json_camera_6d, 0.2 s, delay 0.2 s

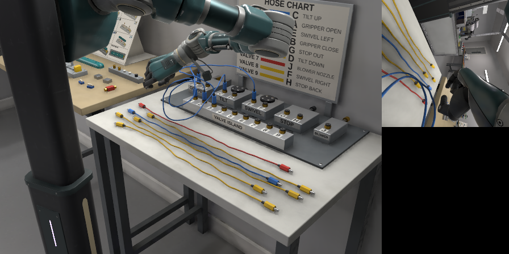R -124 -138 1313, -40 41 82, -80 29 -53, 10, tips 17 29 106, 18 65 107, 6 44 74, -10 40 66, -22 39 60. Base. Camera 600, -2 -89 -46
{"arm": {"position": [-0.124, -0.138, 1.313], "rotation": [0.454, 0.866, -0.212, -0.798, 0.289, -0.530], "gripper": 0.010, "thumb": [0.017, 0.029, 0.106], "index": [0.018, 0.065, 0.107], "middle": [0.006, 0.044, 0.074], "ring": [-0.010, 0.040, 0.066], "little": [-0.022, 0.039, 0.060]}, "base": [0.000, 0.000, 0.000]}

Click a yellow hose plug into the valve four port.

{"arm": {"position": [-0.145, -0.083, 1.341], "rotation": [0.512, 0.847, -0.147, -0.723, 0.332, -0.606], "gripper": 0.010, "thumb": [0.017, 0.029, 0.106], "index": [0.017, 0.065, 0.107], "middle": [0.006, 0.044, 0.073], "ring": [-0.010, 0.040, 0.066], "little": [-0.021, 0.039, 0.060]}, "base": [0.000, 0.000, 0.000]}
